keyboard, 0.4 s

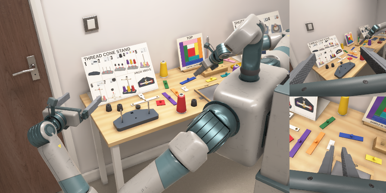R 257 887 1669, -44 74 50, 75 1 66, 21. L -278 624 1026, 32 9 94, 95 -3 -32, 128. Base. Camera 1019, -3 52 85, 100 6 0

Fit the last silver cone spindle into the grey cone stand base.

R> d72 w68 e5
